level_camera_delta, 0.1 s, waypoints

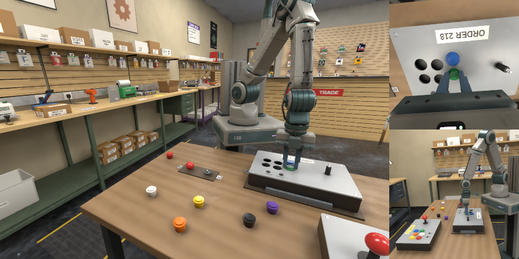R 330 313 543, 1 100 -1, 88 -1 -47, 23. Base. Camera 391, -1 31 95, 100 2 0

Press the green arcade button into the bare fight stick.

R500499500501501501510 B500500501
